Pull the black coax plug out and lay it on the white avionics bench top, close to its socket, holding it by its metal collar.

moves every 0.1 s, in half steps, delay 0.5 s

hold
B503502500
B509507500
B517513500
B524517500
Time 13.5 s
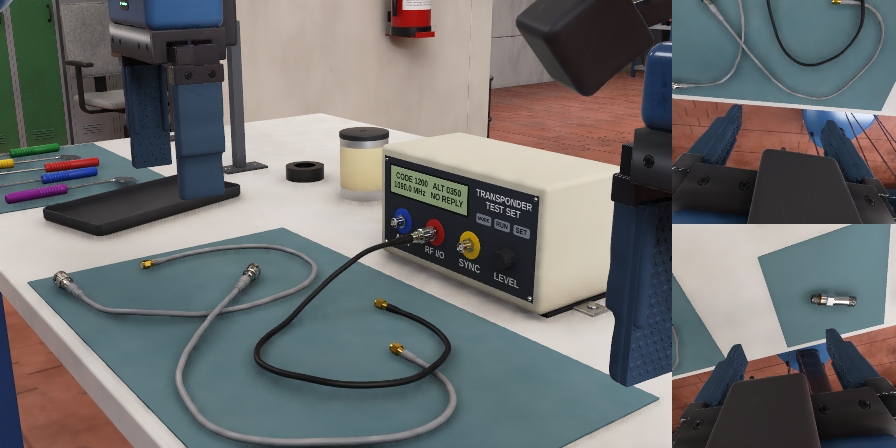C517 R536540315500600500550500413094e507493242 L470535390500600500550500413094e445500318

L504506509 B527519500
B525518500
B519514500
B511508500
hold
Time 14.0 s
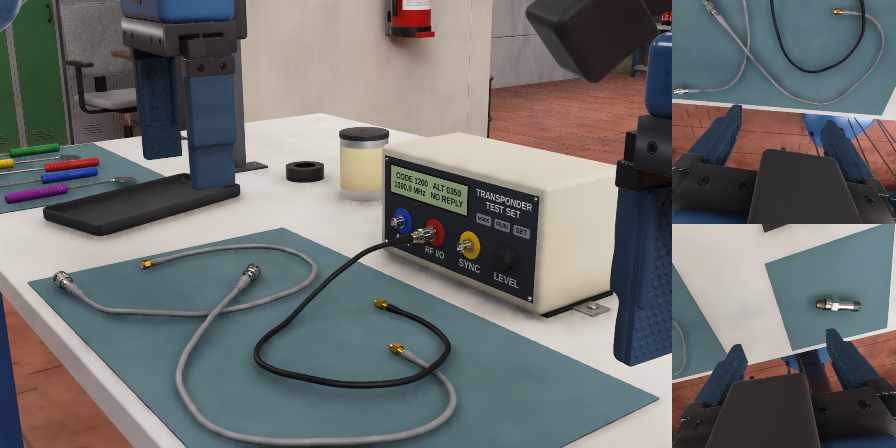C517 R538539320500600501550500413094e509493246 L472534395500600501550500413094e447500322

hold
hold
hold
hold
hold
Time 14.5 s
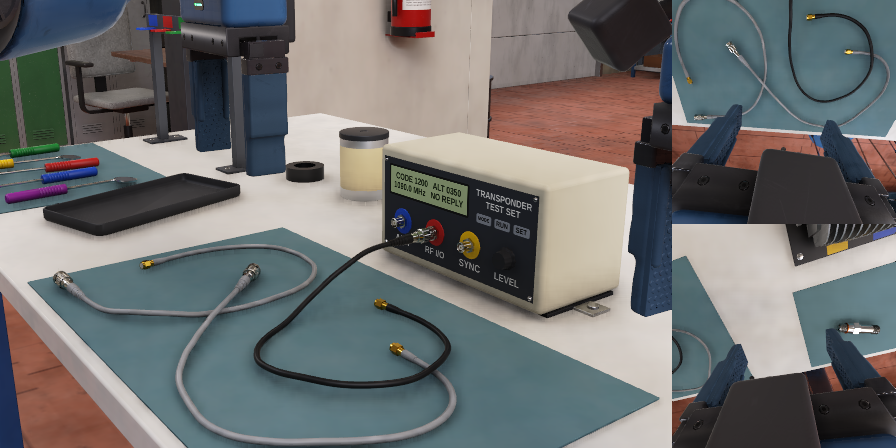C517 R544541334500600499550500413094e515493259 L479536409500600499550500413094e453500336

hold
hold
hold
hold
L525504519505498493460
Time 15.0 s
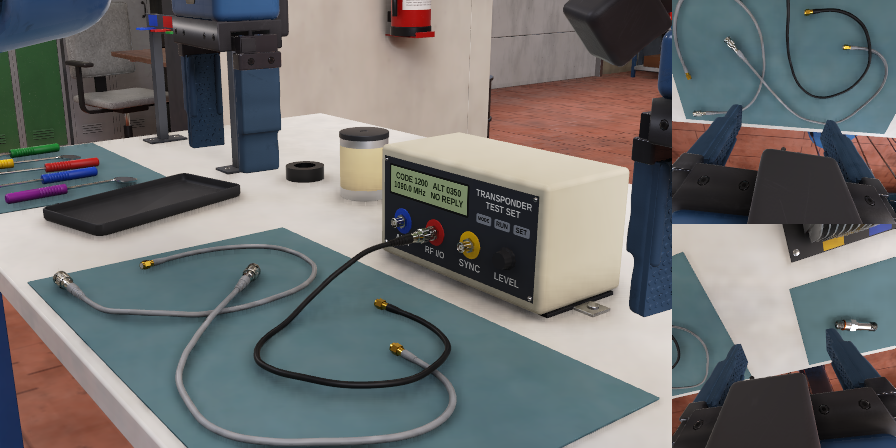C517 R544540333500600500550500413094e514493259 L478535407500600500550500413094e453500335

L554512542509496486460
L571518556512496481460
L583522564515496476500
L586526566517496474460
L583534562516494472461
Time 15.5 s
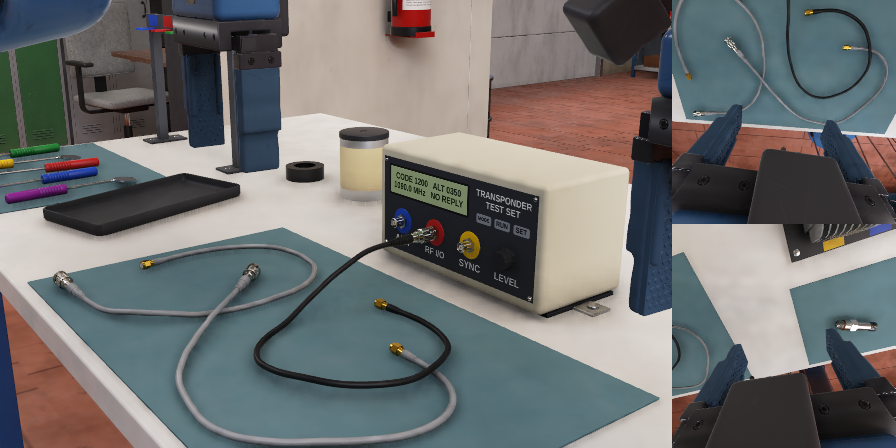C517 R544540332500600500550500413094e515493259 L478535407501600501550500413094e453500335

L580546559516494472500
L573554554517494474500
L556560541516494478500
L539560529513496483500
L526552517508498490500
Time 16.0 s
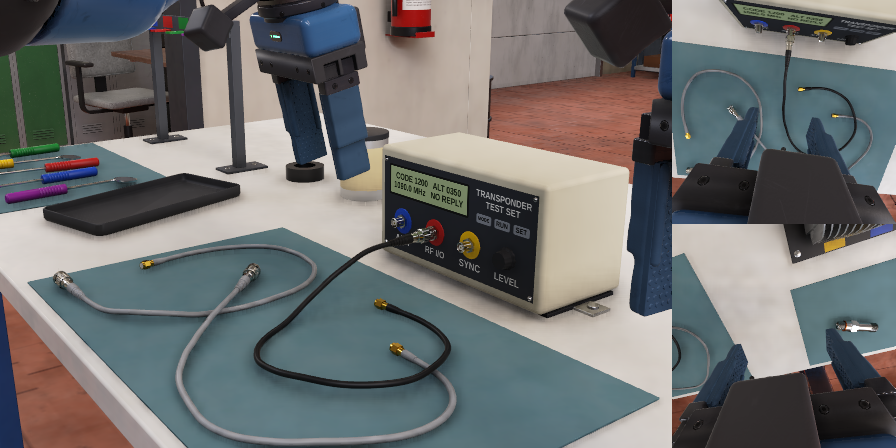C517 R544540333500600500550500413094e515493259 L499541424520597513553501415051e457497342

L517540511
L509526506502500498500
L505518503
L502510502
hold
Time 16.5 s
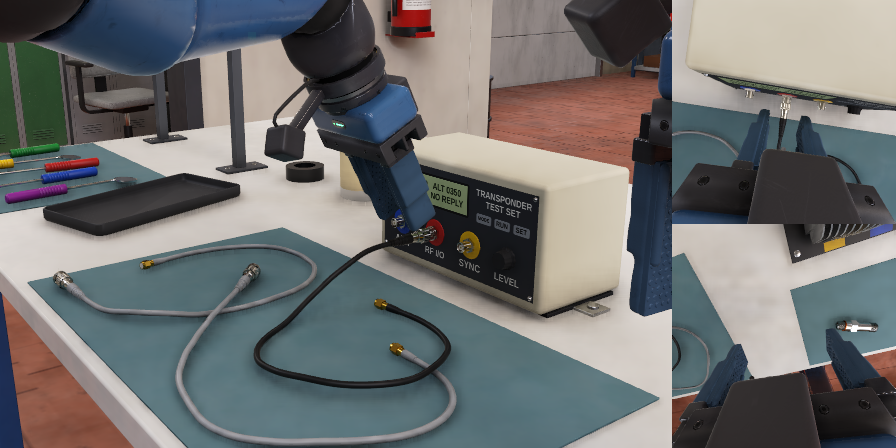C517 R544540333500600500550500413094e514493259 L515557436537589526557500418034e460495347

hold
L500498500
hold
hold
hold
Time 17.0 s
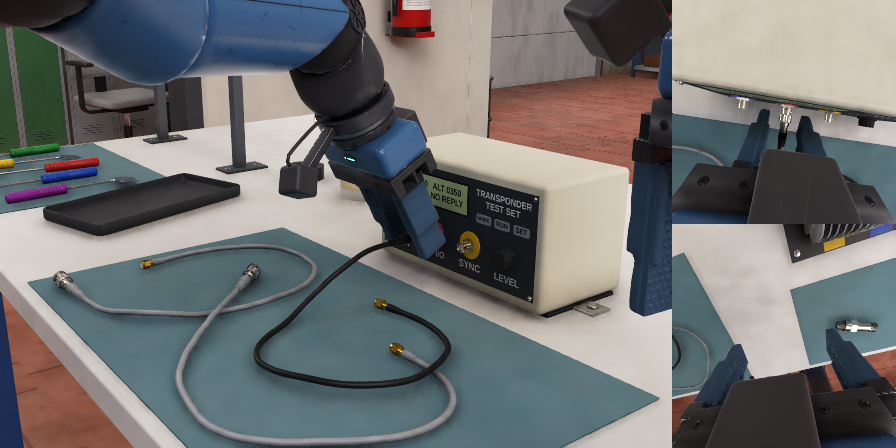C517 R544540333500600500550500413094e515493259 L517563437539588527557500418034e462494350

L500498502
hold
hold
hold
L500500500500500500466
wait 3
L500498498
hold
hold
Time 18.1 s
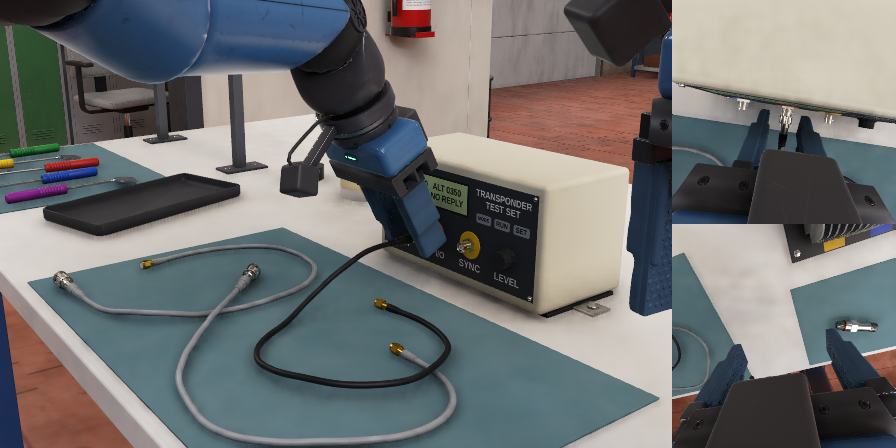C517 R544540333500600500550500413094e515493259 L517563437539588527557500418034e462494350

L498498500
L496498499
L491498494
L483498489
L476498485
L473498481
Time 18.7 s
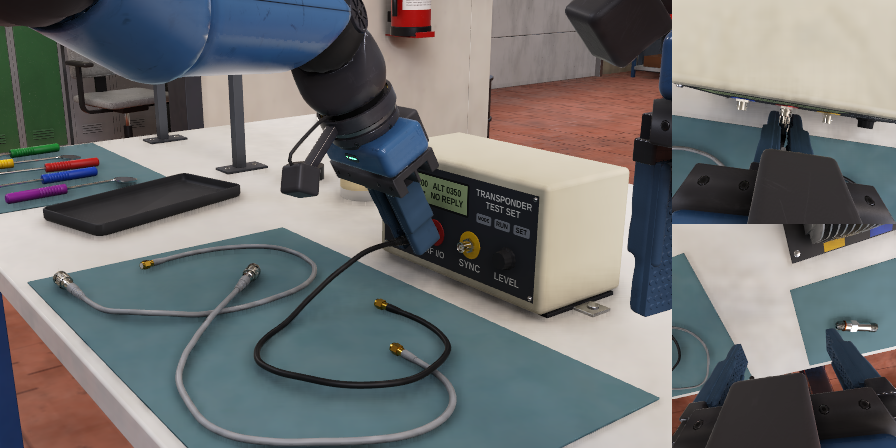C517 R544540333500600500550500413094e515493259 L517563437539588527557500418013e462494350

L481498486
L488500492
hold
hold
L502500500
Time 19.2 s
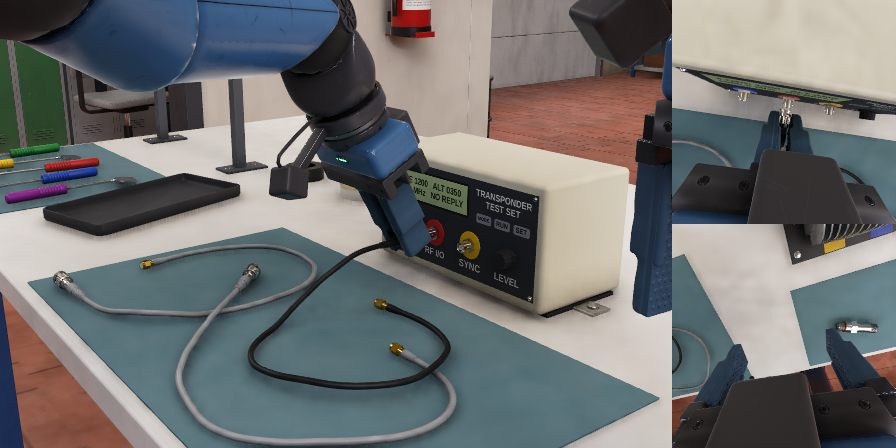C517 R544540333500600500550500413094e515493259 L514562435539588527557500418013e460495348

hold
hold
L497506505497500505500
L496516511494498509500
L497522523490498512500
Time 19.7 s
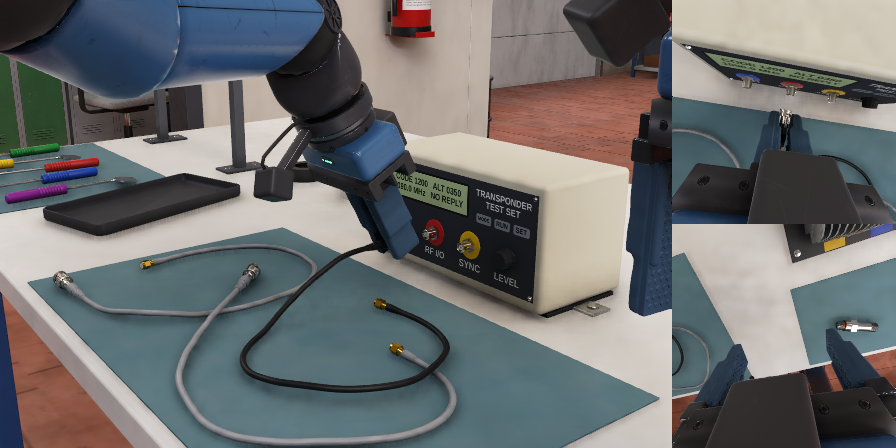C517 R544540333500600500550500413094e514493259 L512563434539588527557500418013e459496346

L497526533489500517500
L495522536489500517500
L496518529489500517500
L496512519492500512500
L498508511
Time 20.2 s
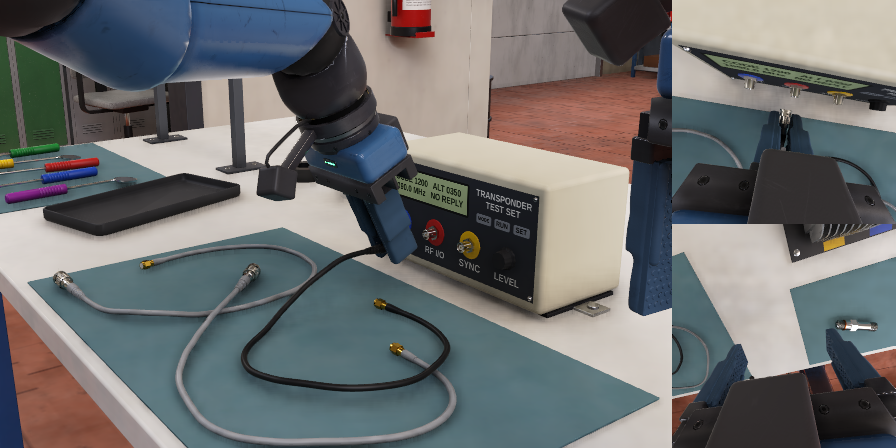C517 R544540333500600500550500413094e515493259 L512565435534591524558500419013e460495348

hold
L500500500
hold
hold
hold
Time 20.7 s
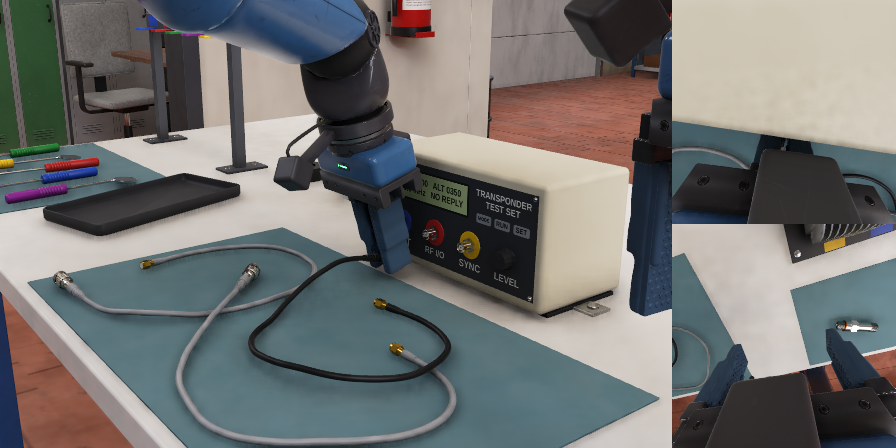C517 R544540333500600500550500413094e515493259 L511570443522596516558500418013e468484365

hold
L500498500500500500521
hold
hold
hold
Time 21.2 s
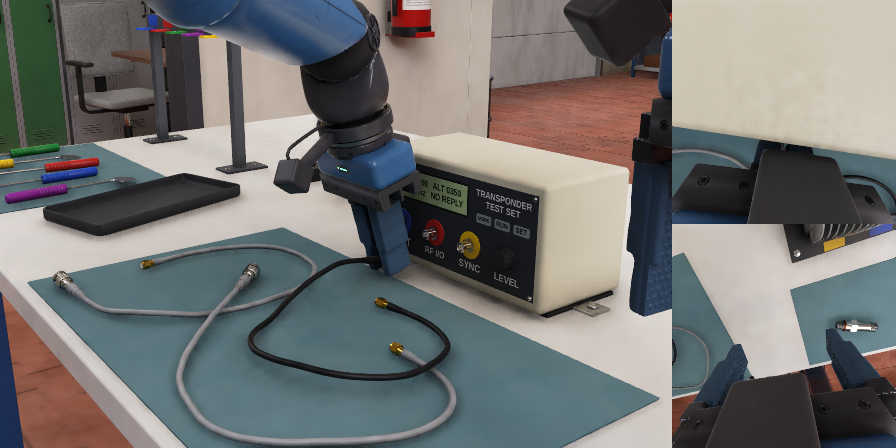C517 R544540333500600500550500413094e515493259 L511571444522596516558500419013e469483367

hold
hold
L498490498
L493474495
L483450489
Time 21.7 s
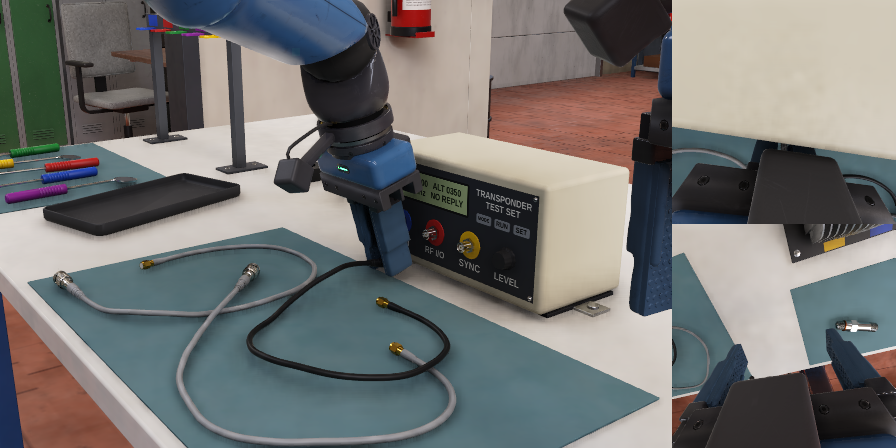C517 R544540333500600500550500413094e515493259 L511571444522596516558500419024e469483367

L473426481
L466414475
L464414473
L469426478
L476448485
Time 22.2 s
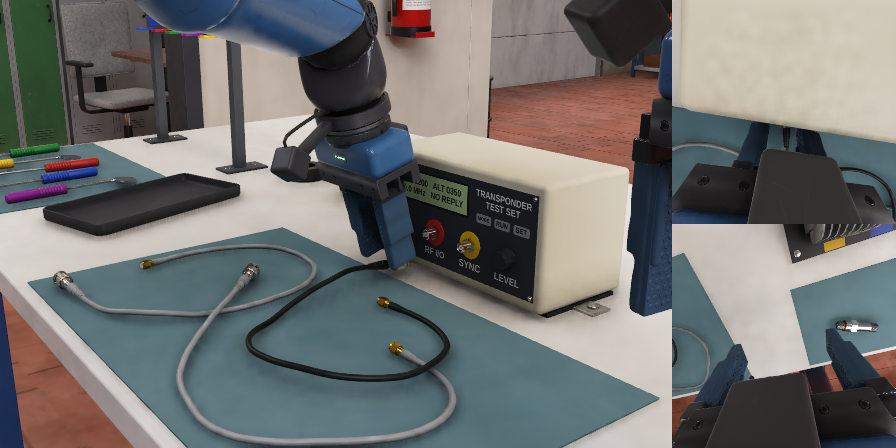C517 R544540333500600500550500413094e515493259 L510567443522596516558500418034e467485365

L486472493
L495490497
hold
hold
hold
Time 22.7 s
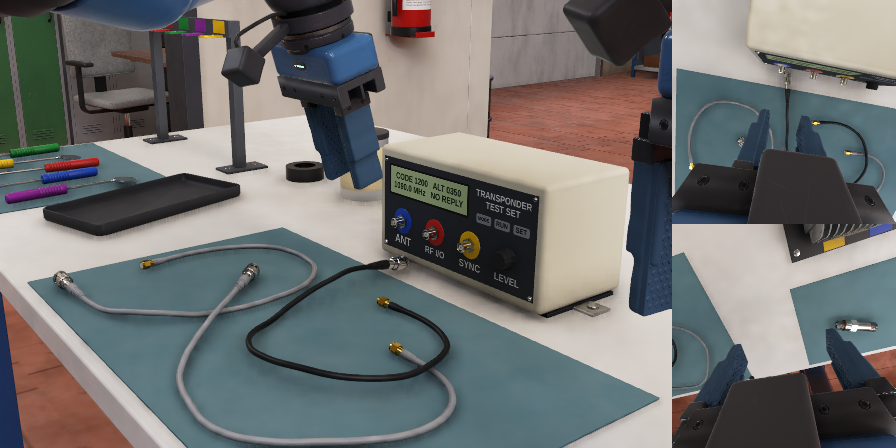C517 R544540333500600500550500413094e515493259 L501545437523596516558500419034e460493353

hold
hold
hold
hold
hold
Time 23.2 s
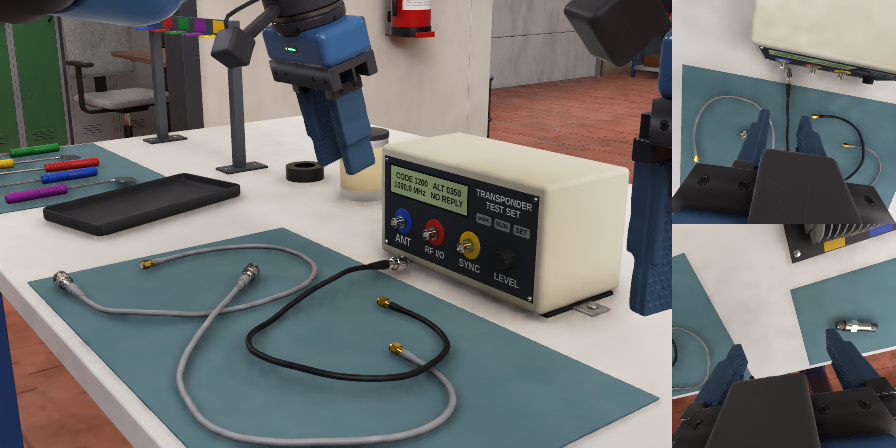C517 R544540333500600500550500413094e515493259 L500543436522596516558500419034e460493352

hold
hold
hold
hold
hold
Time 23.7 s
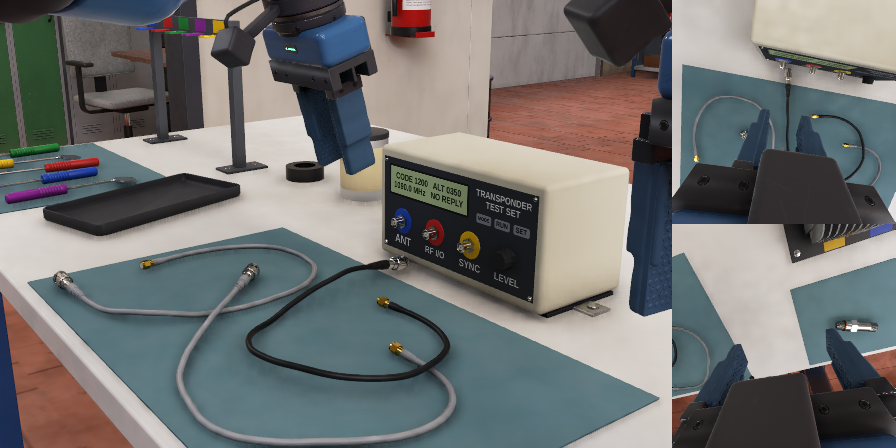C517 R544540333500600500550500413094e515493259 L500543436522596516558500419034e460493352

done
